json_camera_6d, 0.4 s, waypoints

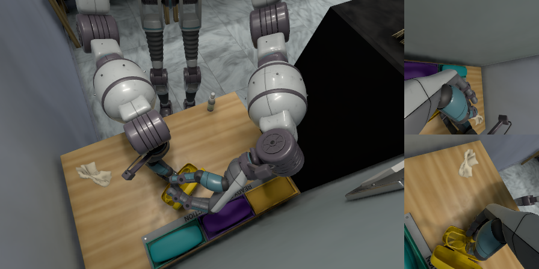R -94 137 694, 51 66 55, -61 -17 77, 14, tips 22 41 153, 34 75 154, 9 75 155. L -62 123 522, -97 -14 19, 7 -94 -34, 5, tips 22 -45 153, 34 -70 154, 9 -70 154. Base. Camera 743, 6 -43 -90
{"right": {"position": [-0.094, 0.137, 0.694], "rotation": [-0.605, 0.729, -0.319, -0.613, -0.171, 0.772], "gripper": 0.014, "thumb": [0.022, 0.041, 0.153], "index": [0.034, 0.075, 0.154], "middle": [0.009, 0.075, 0.155]}, "left": {"position": [-0.062, 0.123, 0.522], "rotation": [-0.226, 0.312, -0.923, 0.072, -0.939, -0.335], "gripper": 0.005, "thumb": [0.022, -0.045, 0.153], "index": [0.034, -0.070, 0.154], "middle": [0.009, -0.070, 0.154]}, "base": [0.000, 0.000, 0.000]}

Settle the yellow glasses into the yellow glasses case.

{"right": {"position": [-0.097, 0.134, 0.691], "rotation": [-0.605, 0.730, -0.319, -0.613, -0.171, 0.772], "gripper": 0.013, "thumb": [0.022, 0.042, 0.153], "index": [0.034, 0.075, 0.154], "middle": [0.009, 0.075, 0.154]}, "left": {"position": [-0.062, 0.123, 0.522], "rotation": [-0.226, 0.312, -0.923, 0.072, -0.939, -0.335], "gripper": 0.005, "thumb": [0.021, -0.045, 0.153], "index": [0.034, -0.070, 0.154], "middle": [0.009, -0.070, 0.154]}, "base": [0.000, 0.000, 0.000]}
